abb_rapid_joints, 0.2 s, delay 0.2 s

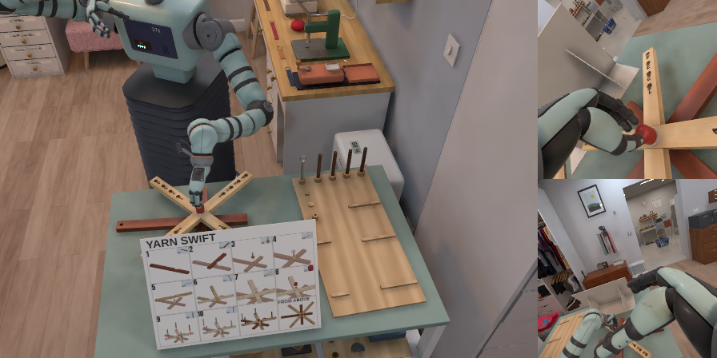R joints 109 56 -48 132 -135 73 -60, 342 72 499, -2 91 -42, 100 4 4, 81, tips 13 -10 103, 18 89 104, 3 90 105. L joints 33 49 -6 96 63 -99 61, 561 396 104, -1 3 -100, -97 -25 0, 12, tips 13 -26 104, 20 -51 105, 6 -51 105. Torso joints 253. Base. Camera 1385 941 1185, -65 -26 -72, -36 93 -1
T_ROB_R: MoveAbsJ [108.8,56.3,-48.1,131.9,-134.8,73.2,-60.4], vmax, fine, tool0;
T_ROB_R: g_MoveTo 80.6;
T_ROB_R: Set_thumb [12.6,-10.3,103.3];
T_ROB_R: Set_index [17.8,89.0,104.3];
T_ROB_R: Set_middle [3.4,89.6,105.3];
T_ROB_L: MoveAbsJ [32.6,48.6,-6.3,96.1,62.9,-98.9,60.6], vmax, fine, tool0;
T_ROB_L: g_MoveTo 12.4;
T_ROB_L: Set_thumb [13.1,-26.1,104.5];
T_ROB_L: Set_index [20.1,-51.1,105.5];
T_ROB_L: Set_middle [5.5,-51.1,105.2];
Set_torso [252.8];
Set_base [0.0,0.0,0.0];

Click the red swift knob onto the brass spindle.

T_ROB_L: MoveAbsJ [32.0,48.4,-5.7,95.6,63.3,-97.4,59.9], vmax, fine, tool0;
T_ROB_L: g_MoveTo 0.0;
T_ROB_L: Set_thumb [13.2,-32.3,104.5];
T_ROB_L: Set_index [20.2,-42.2,105.6];
T_ROB_L: Set_middle [5.5,-43.2,105.3];
